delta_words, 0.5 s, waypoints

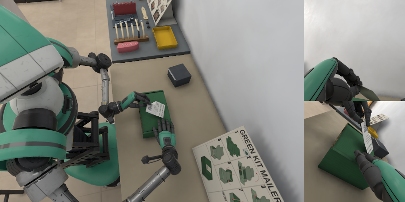R 68 799 231, 0 98 20, -5 -20 98, 30, tips 55 104 74, 27 144 97, 4 153 102, -17 144 97, -40 123 85. L -6 700 395, 93 37 -3, -31 76 -57, 0, tips 16 -44 123, 25 -51 125, 7 -51 123, -10 -43 56, -22 -42 51. Base. Camera 1645, 2 86 51, 100 -2 0

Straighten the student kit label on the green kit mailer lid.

R left 1 down 5 near 1 tipnear 1 close 15t500500500i500500500m500491510r500499501l500500500 L right 8 up 21 away 1 tipnear 8 ccw 14 tipright 5t497491496i498506498m498508495r500500500l500500500 B500500500
